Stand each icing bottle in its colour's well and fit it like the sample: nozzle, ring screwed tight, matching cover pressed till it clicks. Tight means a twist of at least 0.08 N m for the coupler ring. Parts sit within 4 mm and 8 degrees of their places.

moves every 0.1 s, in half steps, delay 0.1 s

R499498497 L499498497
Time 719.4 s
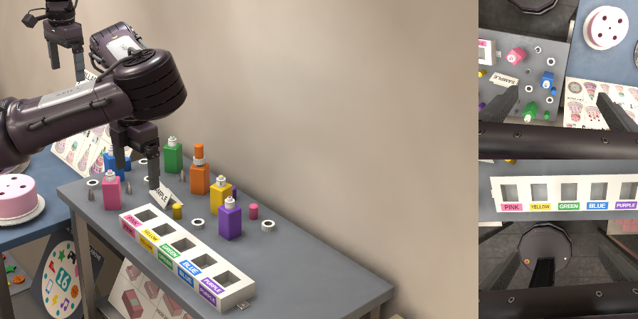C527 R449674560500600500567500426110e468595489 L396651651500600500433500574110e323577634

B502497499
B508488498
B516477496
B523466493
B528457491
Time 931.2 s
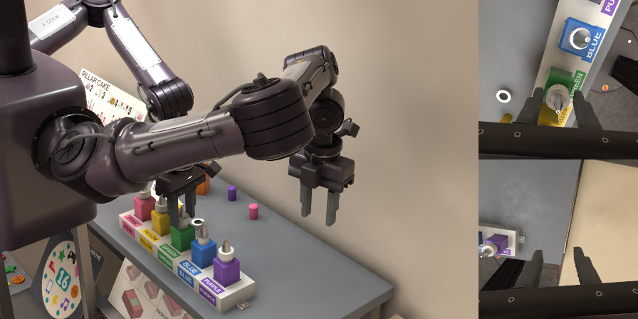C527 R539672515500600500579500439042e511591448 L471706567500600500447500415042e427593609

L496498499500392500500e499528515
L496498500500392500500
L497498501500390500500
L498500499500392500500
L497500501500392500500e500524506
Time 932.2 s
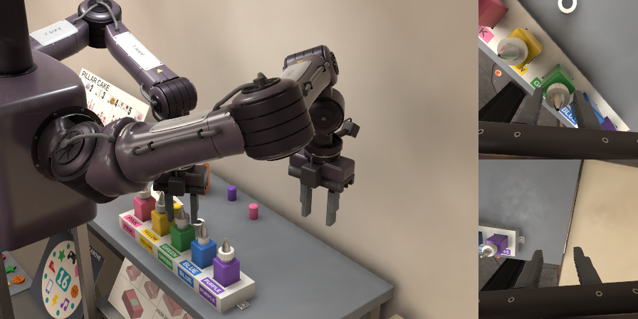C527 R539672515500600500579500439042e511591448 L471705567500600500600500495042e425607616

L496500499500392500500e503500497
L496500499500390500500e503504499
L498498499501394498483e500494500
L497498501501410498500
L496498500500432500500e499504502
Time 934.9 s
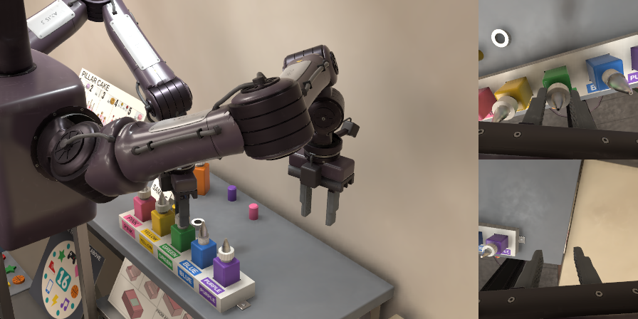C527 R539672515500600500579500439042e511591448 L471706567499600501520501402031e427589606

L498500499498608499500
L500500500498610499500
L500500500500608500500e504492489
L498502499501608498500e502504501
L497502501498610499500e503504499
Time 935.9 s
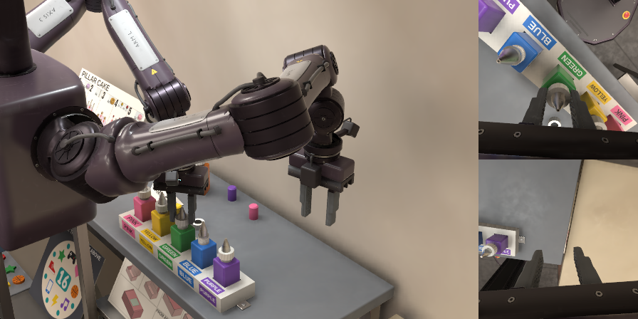C527 R539672515500600500579500439042e511591448 L471706567499600500405499531031e428583599

L498502499500570500500
L498500499498540499500
hold
hold
hold
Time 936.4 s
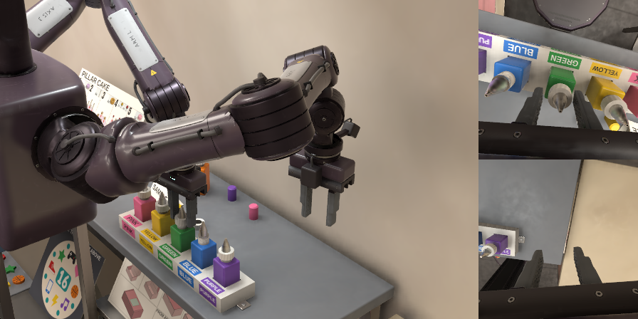C527 R539672515500600500579500439042e511591448 L471706567500600500427500568042e429580596

L496500500
hold
hold
hold
L496498500500472500500
L496498500500442500500
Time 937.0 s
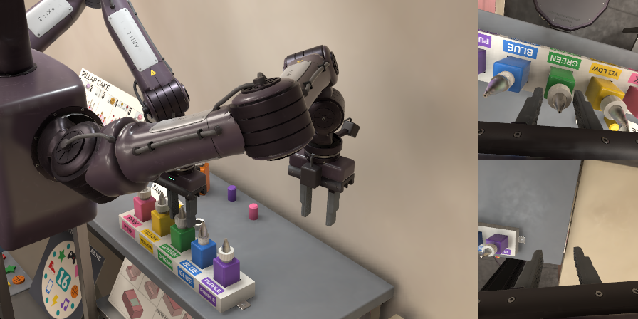C527 R539672515500600500579500439042e511591448 L471706567500600500424500565042e429580596

L498498499500418500500
L498498499501400498500
L496500500501392498500
L496500500500392500500
L498498499500392500500e499526521
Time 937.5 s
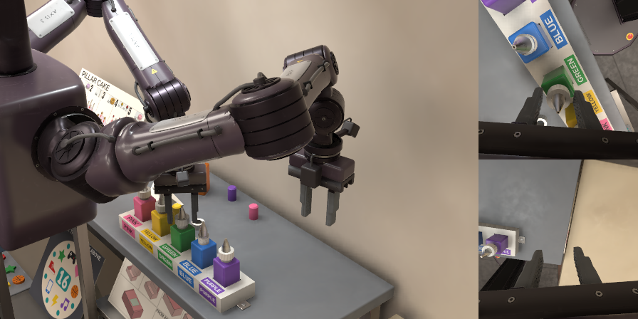C527 R539672515500600500579500439042e511591448 L471706567500600500401500484042e428586603

L498498499500392500500
L498500499500392500500
L497500501500392500500
L497498501500392500500
L496498500500392500500e500526511
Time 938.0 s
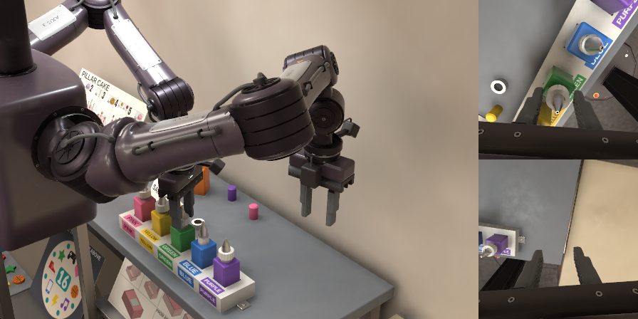C527 R539672515500600500579500439042e511591448 L471706567500600500464500407042e426594610

L496500500503392499500
L498498499503390499500
L498500499500390500500
L498500499500392500500
L496498500500392500500e496524511
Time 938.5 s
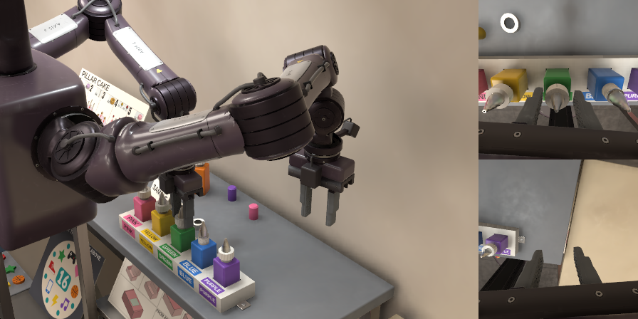C527 R539672515500600500579500439042e511591448 L471706567500600500562500422042e426602614

L496498500501392498500
L496500499501392498500e501520503
L498500499500392500500e503502499
L498498499500392500500
L497498501500390500500e500498500
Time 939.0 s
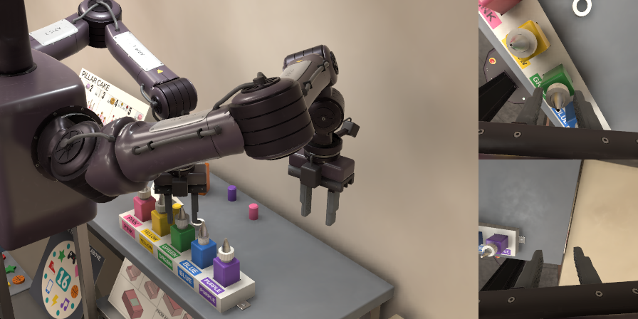C527 R539672515500600500579500439042e511591448 L471706567500600500599500514042e425607616

L497500501500390500500e500496500
L497498501500396500482e503504497
L496498499500410500500
L496498499501430498500e500498500
L496500500500462500500
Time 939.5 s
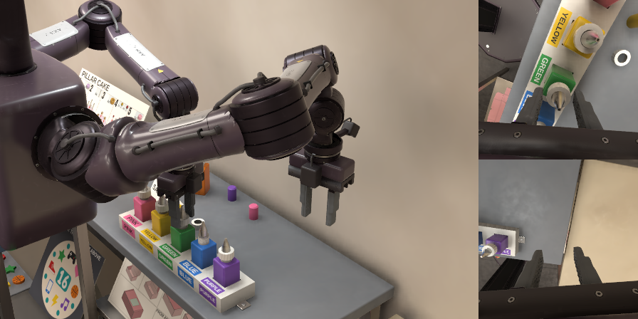C527 R539672515500600500579500439042e511591448 L471706567500600500547500588042e425609616

L497498501500488500500
hold
hold
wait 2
L496498499500528500504
L496498499500558500500
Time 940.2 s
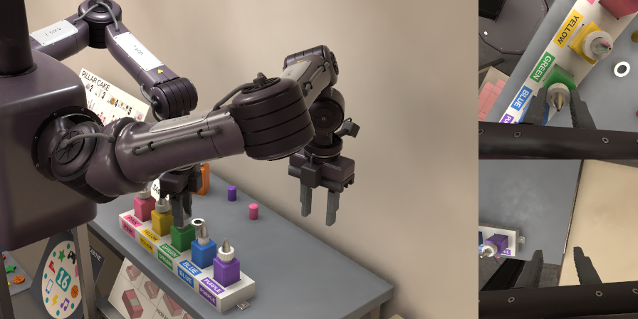C527 R539672515500600500579500439042e511591448 L471706567500600500537500593031e425608616

L498498499500582500500e507476488
L498498499500600500500
L498498499500608500500
L498500499498608499500e502470488
L497500501498608499500
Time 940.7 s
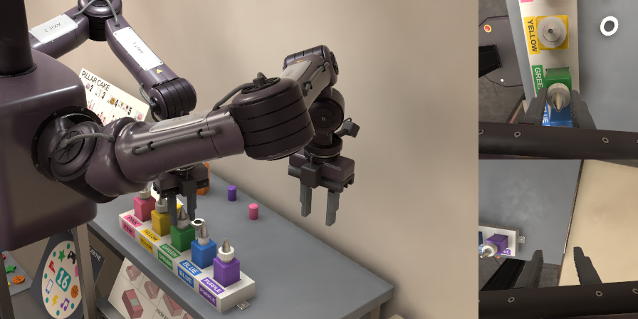C527 R539672515500600500579500439042e511591448 L471706567499600501593500538032e426602613

L497500501500610500500
L497500501500610500500
L498500499500608500500e505470481
L498500499501608498500
L498500499498608499500
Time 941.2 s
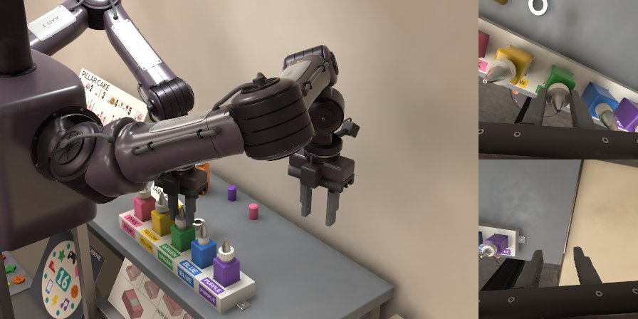C527 R539672515500600500579500439042e511591448 L471706567499600500579501439032e427594609

L498500499498608499500e506472477
L498500499498610499500
L498500499500610500500
L498500499500608500500
L498500499498608499500e501488485
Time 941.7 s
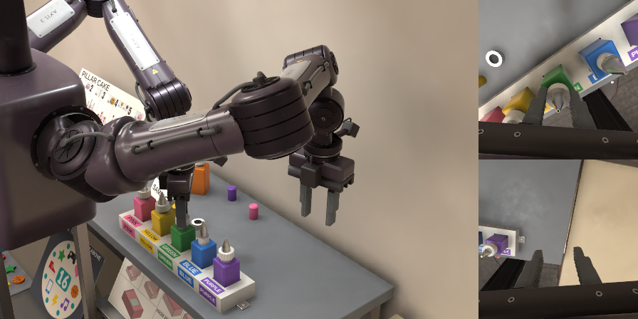C527 R539672515500600500579500439042e512591448 L471706567499600501488501401032e428586602

L498500499498608499500e500496494
L498500499498608499500e503502499
L498500499498608499500e501504503
L498500499498608499500e503502499
L498500499500610500500e502504501
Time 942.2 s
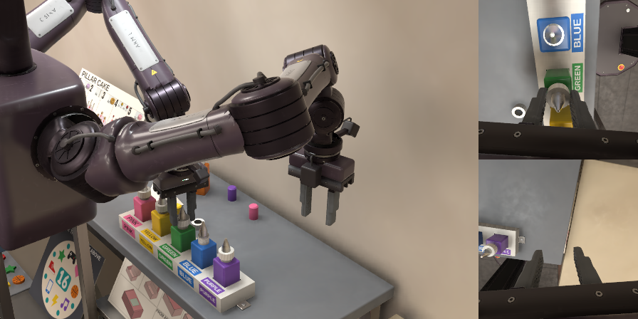C527 R539672515500600500579500439042e511591448 L471706567500600500408500460032e428583600

L498500499500610500500
L498500499500606500514
L498500499500590500511
L496500499500568500500
L496500500500538500500
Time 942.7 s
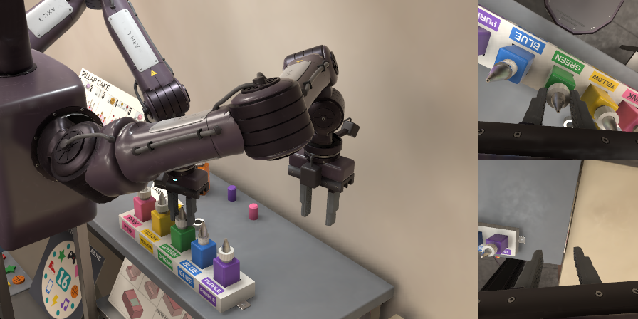C527 R539672515500600500579500439042e511591448 L471706567499600501416499554035e429580595

hold
L497498503499502497500
hold
hold
hold
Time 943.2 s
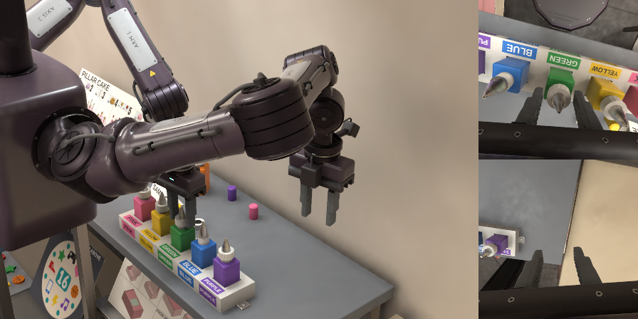C527 R539672515500600500579500439042e511591448 L471706567500600500427500568043e429579595

L498500499
hold
hold
L497498501500470500500
L497498501500438500500
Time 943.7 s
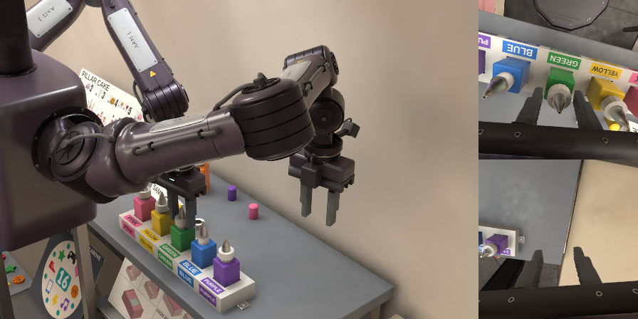C527 R539672515500600500579500439042e511591448 L471706567500600500427500568043e429579595

L498500499500414500500
L496500499500398500500
L496498499500390500500
L497498501500386500500
L497500501501386498500
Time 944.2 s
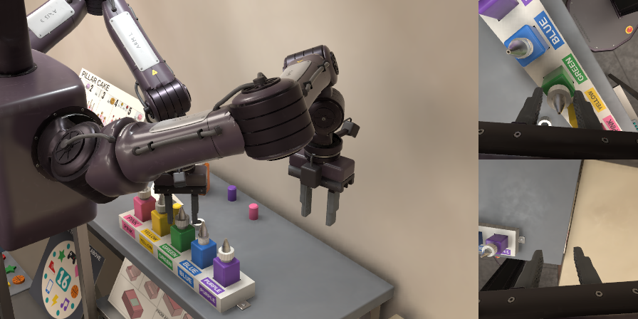C527 R539672515500600500579500439042e511591448 L471706567500600500400500492043e428586602

L496500499501388498500
L498498499500388500500e499528519
L497498501500388500500
L496500499500388500500
L496500499500386500500
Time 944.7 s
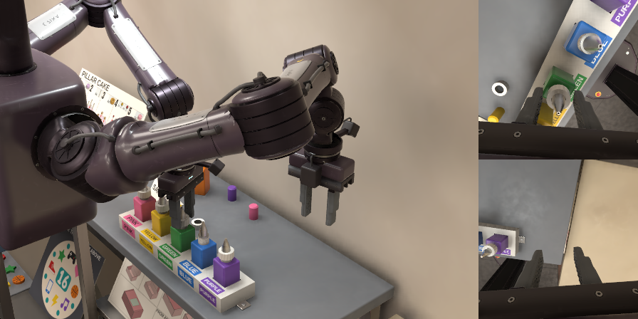C527 R539672515500600500579500439042e511591448 L471706567500600500461500408043e427594609

L497498501501388498500e498528512
L497498501501388498500
L498498499500386500500
L498498499500386500500
L497500501500388500500e499526508
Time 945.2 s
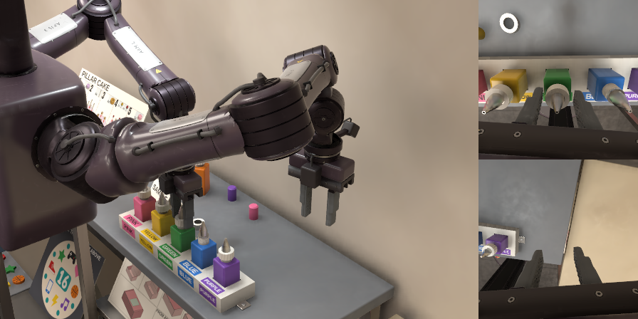C527 R539672515500600500579500439042e511591448 L471706567500600500563500422043e425603614

L496500500500388500500
L496498499500388500500e501516503
L496498499500388500500e503504497
L498498499500386500500e503502497
L497500501500386500500e504498495
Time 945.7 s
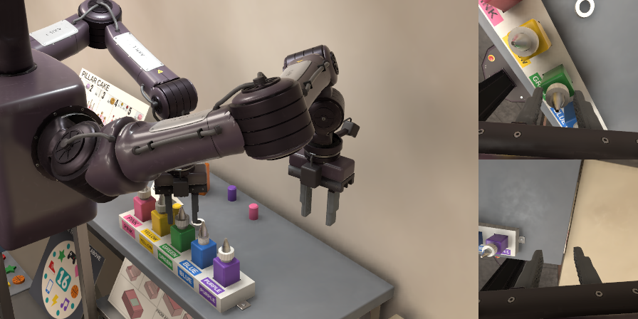C527 R539672515500600500579500439042e511591448 L471706567500600500598500518043e425608616

L497498501500388500500
L496498500500388500500e500500500
L496500500500386500500e503500497
L498498499500390500482
L498498499500406500500
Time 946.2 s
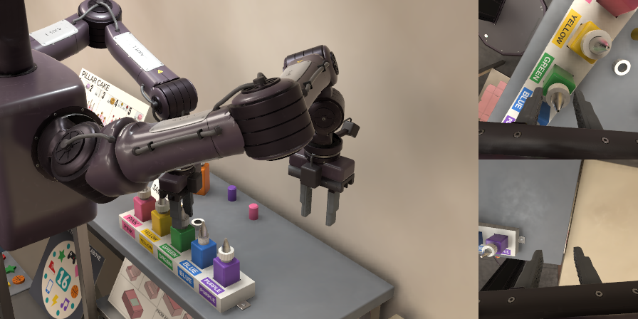C527 R539672515500600500579500439042e511591448 L471706567500600500530500595043e425608616

L496500500500428500500
L497500501501460498500e500504500
hold
hold
hold
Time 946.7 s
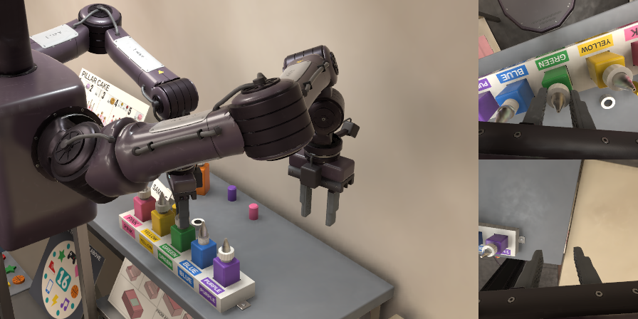C527 R539672515500600500579500439042e511591448 L471706567500600500475500597031e424611617

L496498499500500500500
hold
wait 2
L497498501500534500500
L497498501500570500500
L498498499500592500500
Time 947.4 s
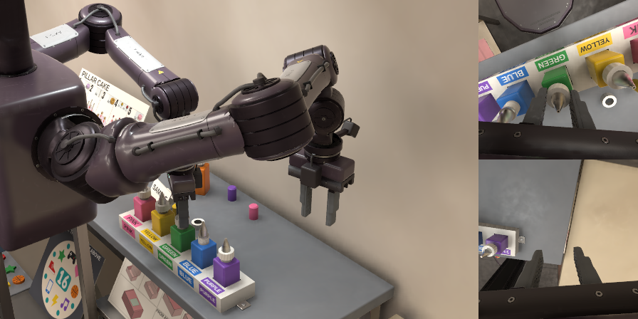C527 R539672515500600500579500439042e511591448 L471706567500600500486500599031e424611617

L498498499500608500500e506472489
L498500499500614500500
L498500499500614500500
L497500501500614500500e505470487
L497500501498616499500
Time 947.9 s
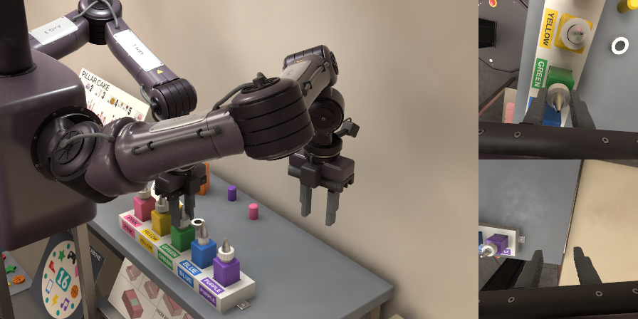C527 R539672515500600500579500439042e511591448 L471706567500600501576500565031e426604614

L497500501500616500500
L498500499500614500500e508468479
L498500499500614500500
L498500499501616498500
L498500499499616497500e506470479
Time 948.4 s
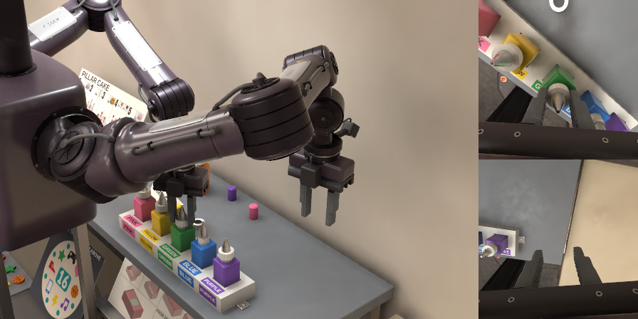C527 R539672515500600500579500439042e511591448 L471706567499600500593501462031e427595610

L498500499498614499500
L498500499500614500500
L498500499500614500500e506472472
L498500499498614499500
L498500499498616499500
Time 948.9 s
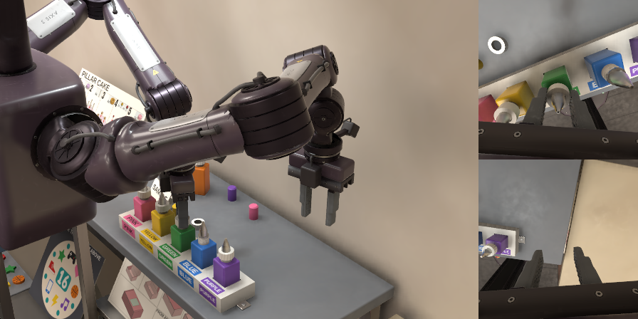C527 R539672515500600500579500439042e512591448 L471706567499600501508501400031e428587603

L498500499498616499500e503488486
L498500499498616499500e502504501
L498500499500618500500e503502499
L496500500500614500504e503502497
L497500503500600500500e502504501
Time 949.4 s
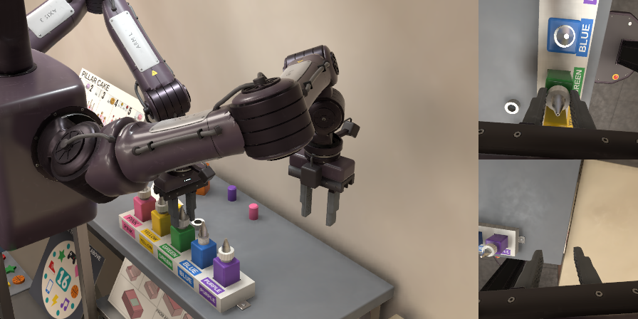C527 R539672515500600500579500439042e511591448 L471707566500600500415500447030e429583600

L497500503500584500500e500506506
L499500502500550500500
hold
hold
hold
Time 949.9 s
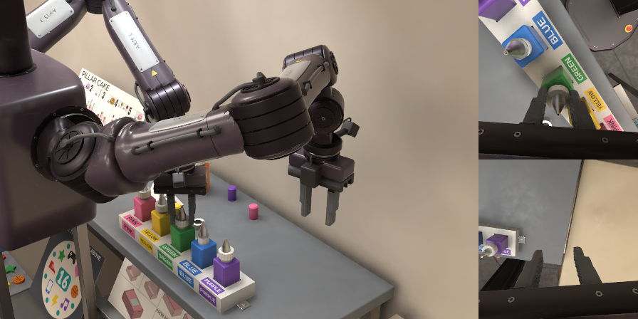C527 R539672515500600500579500439042e511591448 L471707567499600500400499504030e429584600

hold
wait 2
L497500501501526498500
L497500501501550498500e501498498
L500498500500560500500e503506503
L500498500500556500500
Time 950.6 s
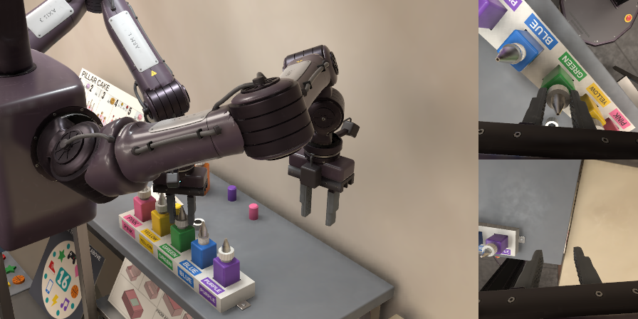C527 R539672515500600500579500439042e511591448 L471707567500600500402500522031e428583600

L500500500500536500500
hold
hold
hold
L498498499499500497514
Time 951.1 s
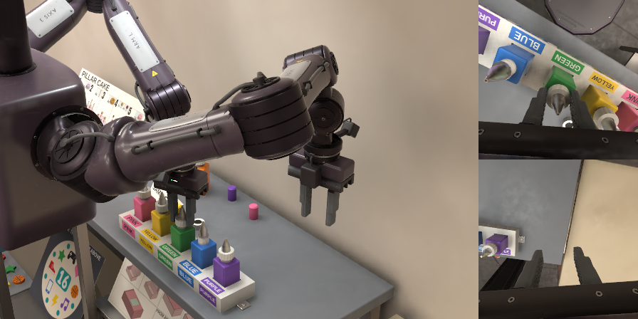C527 R539672515500600500579500439042e512591448 L471707567499600501412499547031e429583599

L498498499499500497511
hold
hold
hold
hold
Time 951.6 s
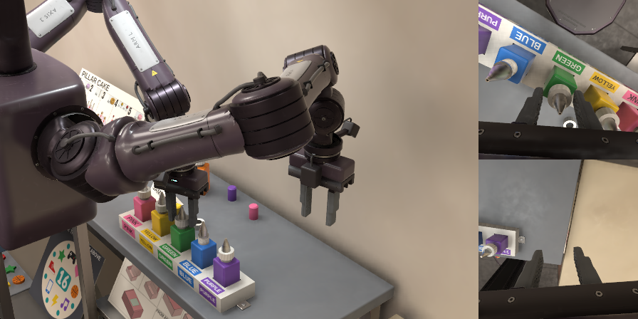C527 R539672515500600500579500439042e512591448 L471707567500600500412500547042e429583599

hold
hold
L497480501
L497458503500498500510
L498440512500482500500
L502438529500460500500
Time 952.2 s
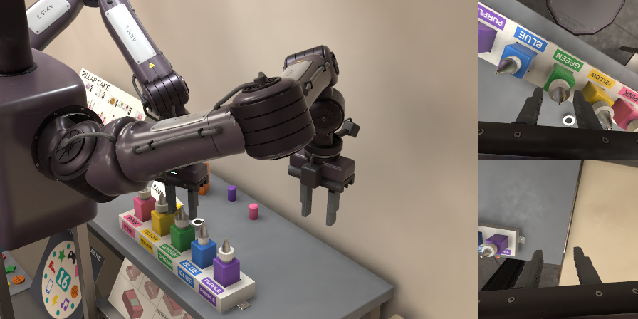C527 R539672515500600500579500439042e512591448 L471701567500600500411500545042e426580600

L508472554500430500500
L511514574500406500500
L513540581500398500500e494566557
L511546579500398500500e493572555
L509552574500396500500e495570543
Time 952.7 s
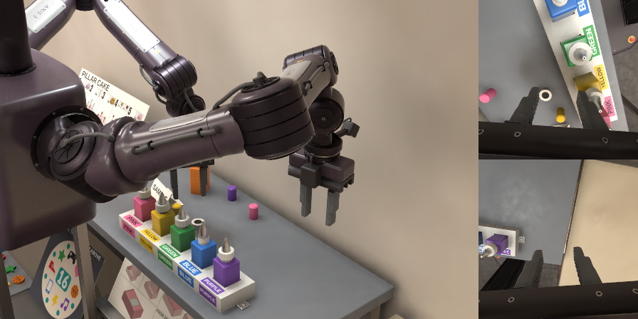C527 R539672515500600500579500439042e512591448 L475700584500600500405500469052e419585610

L509554567503396499500e492582544
L506560553503400499500
L503564539500408500500
L501552522500432500500
L497534508501458498500
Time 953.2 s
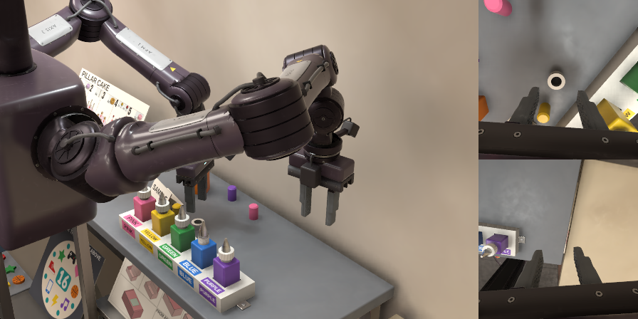C527 R539672515500600500579500439042e511591447 L477717599499600500467499405052e418605621

L498516499501480498500
hold
hold
hold
L498518499
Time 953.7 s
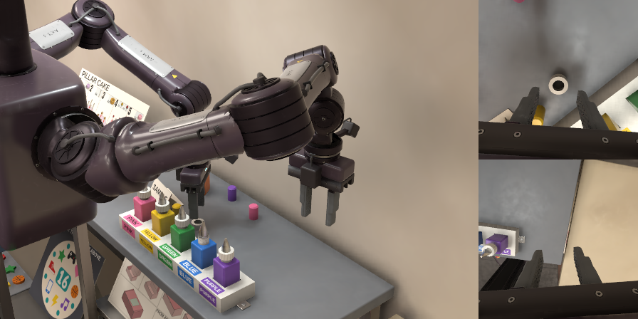C527 R539672515500600500579500439042e511591447 L477720599500600500480500402052e418610621

L498536499
L498544499
L499540502501500498472
L496526500
L496510499
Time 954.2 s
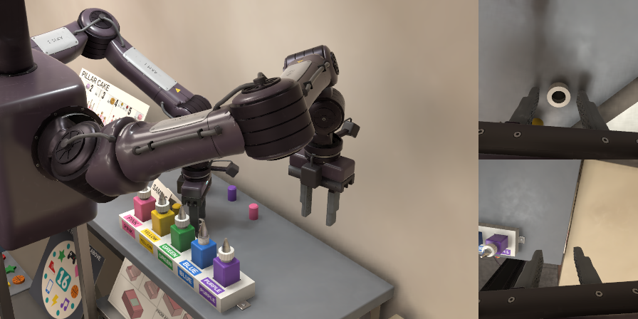C527 R539672515500600500579500439042e511591447 L477730600500600500480500402052e420615620

hold
hold
hold
hold
hold
hold
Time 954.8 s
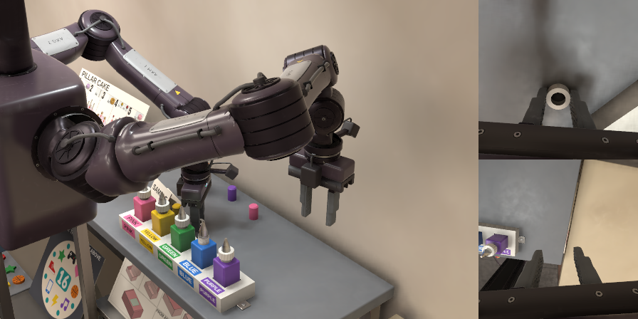C527 R539672515500600500579500439042e511591447 L477730599500600500480500402031e421616620

L497472501500500500504
L497444501
L498436499
L496442499
L496464499
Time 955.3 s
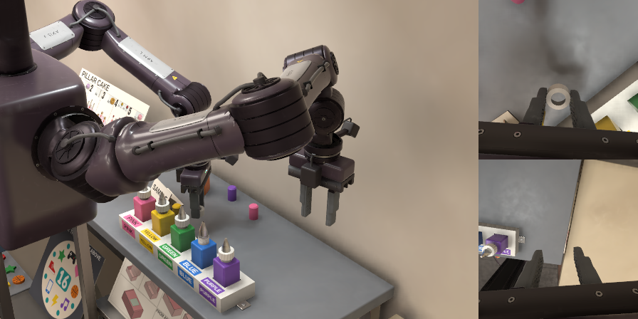C527 R539672515500600500579500439042e511591447 L477719599501600500480500402031e418610621

L497488501
hold
hold
hold
hold
L497486497500488500500
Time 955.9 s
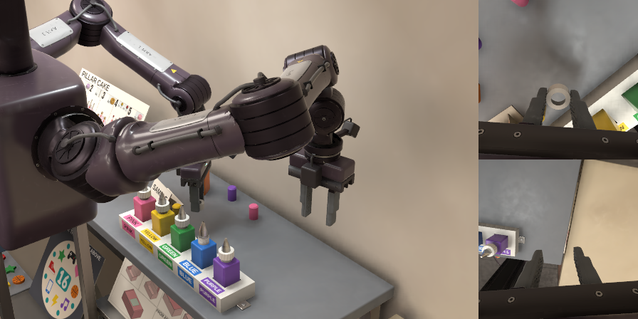C527 R539672515500600500579500439042e511591447 L477716599500600500480500402032e417608622

L496472492500470500500
L499454478500446500500
L502442465500424500500e501486496
L504436448500412500500e510486491
L505438436500406500500e520480482
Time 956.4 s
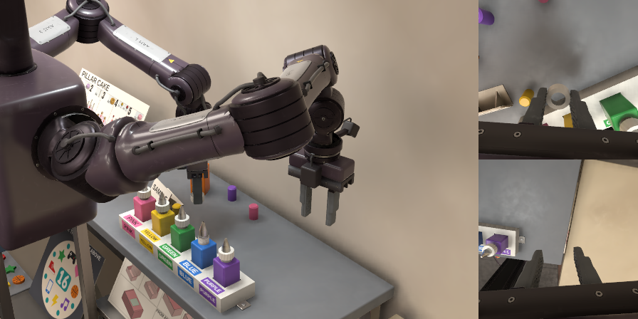C527 R539672515500600500579500439042e511591447 L478707595500600500519500402032e416606622

L505446429500402500500e530472471
L506450426500400500500e532466465
L508454422500400500500e534464459
L506460419500402500500e536464454
L507468417500402500500e538476454
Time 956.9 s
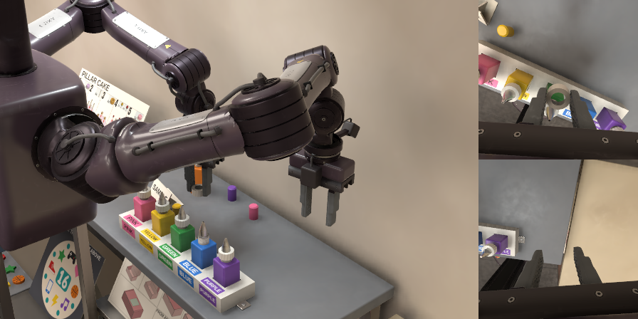C527 R539672515500600500579500439042e511591447 L480693575500600501590500456032e423598614

L507478417498402499500e540482451
L508496422498406499500e540500455
L506514432500414500500e539514459
L501524456500436500500e528514470
L500522483498460499500e514508486
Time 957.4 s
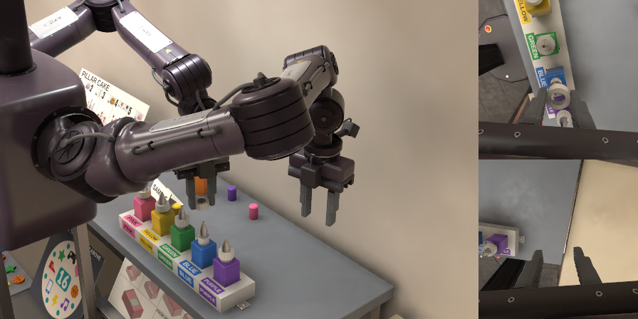C527 R539672515500600500579500439042e512591448 L483690553500600501590500543032e433595602

L497514497498482499500e505508498
hold
hold
hold
hold
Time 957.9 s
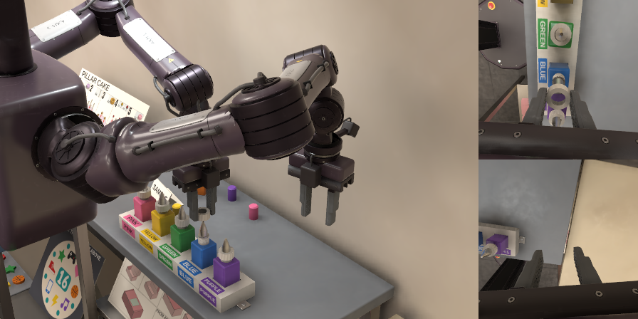C527 R539672515500600500579500439042e511591448 L483693551500600500581500558032e435596600

hold
L497510501
L497522501501498498500
L497530501
L498534499
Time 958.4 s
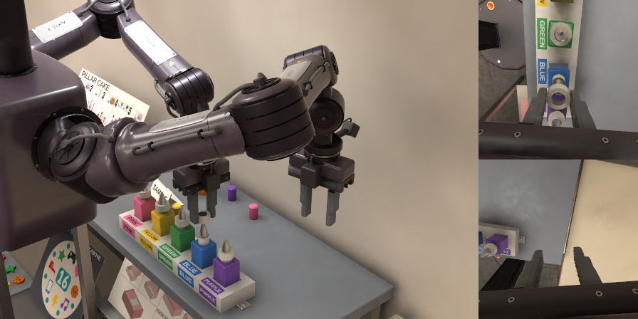C527 R539672515500600500579500439042e511591448 L483695551500600500581500559032e435597600

L496532499500490500500
L497526501500476500500
L497518501500452500500
L497510501500432500500e502522507
L496506500499422497500e502526505
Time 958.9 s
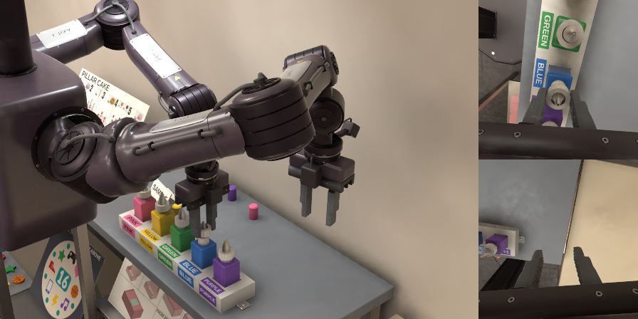C527 R539672515500600500579500439042e511591448 L483703551500600501567500574032e437604601

L496506500501420498500e503526503
L496508500500426500500e503506497
L498508499500440500500e504502495
L498504499500466500500e503506497
L497504501500488500500
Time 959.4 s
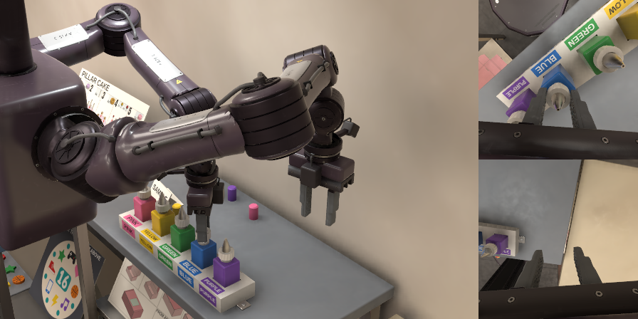C527 R539672515500600500579500439042e511591448 L483705551500600500505500600032e438607601

hold
hold
L496502499500528500500
L496502499500558500500
L496502499500584500500e502474488
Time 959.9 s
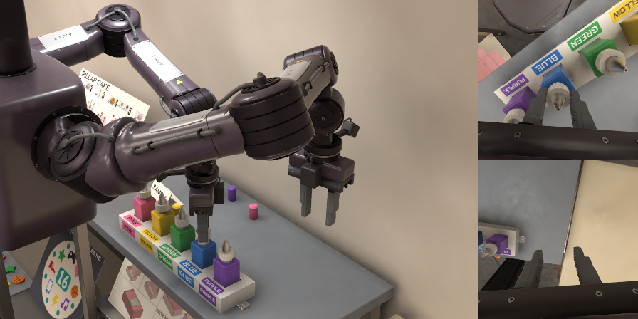C527 R539672515500600500579500439042e512591448 L483705551500600501508499600032e438607601

L496502500500602500500
L496504500500610500500e502468482
L496502500500612500500
L496502500500612500500
L497502501500612500500e503468474
